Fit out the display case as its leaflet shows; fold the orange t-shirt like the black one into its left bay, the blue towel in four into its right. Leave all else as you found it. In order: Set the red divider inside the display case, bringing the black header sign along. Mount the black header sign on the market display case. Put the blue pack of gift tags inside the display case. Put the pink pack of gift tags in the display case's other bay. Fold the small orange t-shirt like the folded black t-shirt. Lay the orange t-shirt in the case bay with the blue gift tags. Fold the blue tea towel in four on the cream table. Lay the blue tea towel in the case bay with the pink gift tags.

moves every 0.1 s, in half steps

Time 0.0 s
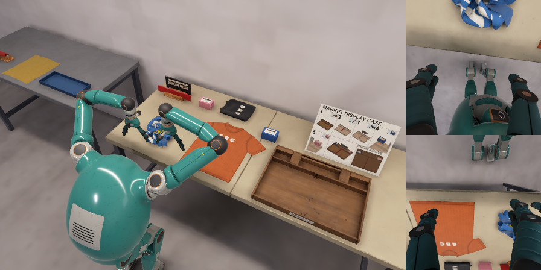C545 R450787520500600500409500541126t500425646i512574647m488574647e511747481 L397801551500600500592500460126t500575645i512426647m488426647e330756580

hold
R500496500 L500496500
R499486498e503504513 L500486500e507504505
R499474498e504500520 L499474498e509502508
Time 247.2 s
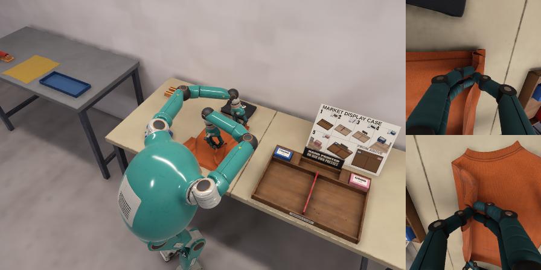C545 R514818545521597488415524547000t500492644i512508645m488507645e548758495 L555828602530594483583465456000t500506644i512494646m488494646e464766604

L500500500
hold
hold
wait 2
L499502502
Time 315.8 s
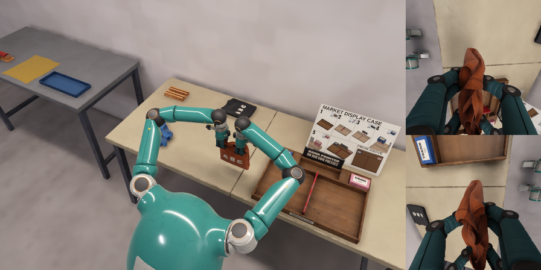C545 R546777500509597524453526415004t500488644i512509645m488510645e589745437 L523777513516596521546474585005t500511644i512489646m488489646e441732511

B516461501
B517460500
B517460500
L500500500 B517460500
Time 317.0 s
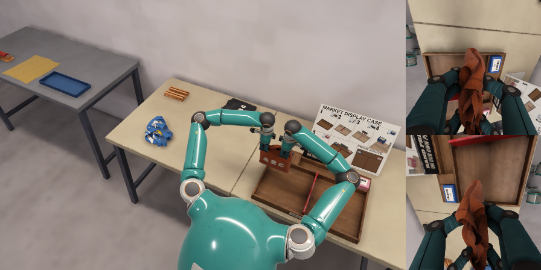C545 R596777495509597524454526415004t500488644i512509645m488510645e642745432 L574777508516596521545474585005t500511644i512489646m488489646e494732505

B512471500
B511473501
B510476500
B509478500
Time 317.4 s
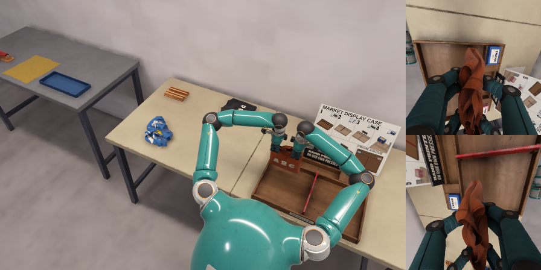C545 R611777493509597524454526415004t500488644i512509645m488510645e655745430 L588777506516596521545474585005t500511644i512489646m488489646e506732504

B509480500
B508483501
B506486500
B504489500
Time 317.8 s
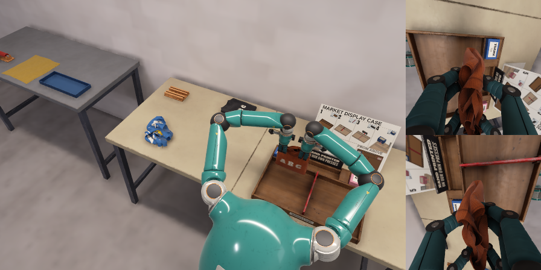C545 R619777493509597524454525415004t500488644i512509645m488510645e663745430 L597777506516596521545474585005t500511644i512489646m488489646e515732503

B503492500
B502494500
hold
hold
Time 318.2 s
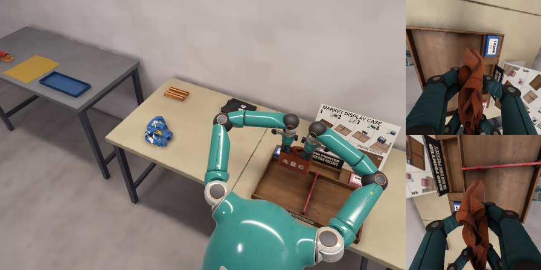C545 R622777492509597524454525415004t500488644i512509645m488510645e666745429 L600777505516596521545474585005t500511644i512489646m488489646e517732503

hold
hold
hold
hold
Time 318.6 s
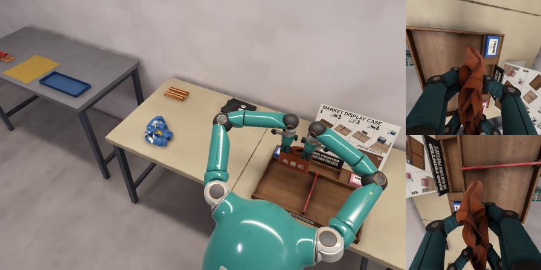C545 R622777492509597524454526415004t500488644i512509645m488510645e666745429 L599777505516596521545474585005t500511644i512489646m488489646e517732503

hold
hold
hold
hold
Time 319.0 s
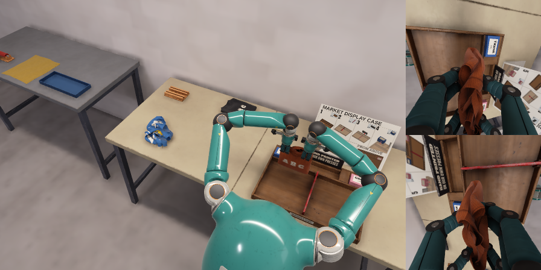C545 R622777492509597524454526415004t500488644i512509645m488510645e666745429 L599777505516596521545474585005t500511644i512489646m488489646e517732503

hold
hold
hold
R483500470498500501500e504478486 L483502470498500501500
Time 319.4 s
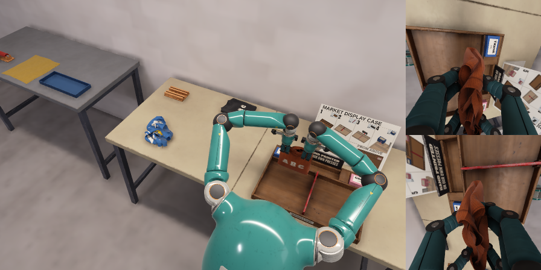C545 R622777492509597524454526415004t500488644i512509645m488510645e666745429 L599777505516596521545474585005t500511644i512489646m488489646e517732503

R467502443497500502500e510472476 L466502441495500503500
R462502432497502502500e511484480 L461502430495502503500
R463508434495502503500e506494490 L463506434496502505500
R466508441493500504500 L466506441495500503500
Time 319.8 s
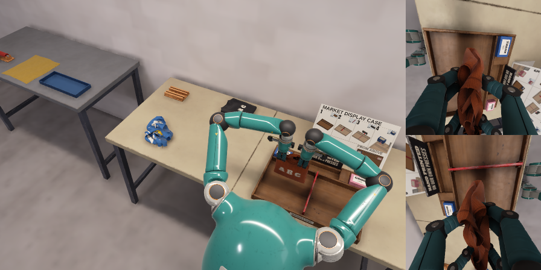C545 R614778479508597522453523415004t500488644i512509645m488510645e668741425 L592778492514597519546477586005t500511644i512489646m488489646e513730502

R468510444493500504500 L468512444493500504500
R470510448495502503500 L470512448493500504500
R471512450495500503500 L471512450495500503500
R472518451495500503500 L471516450495500503500
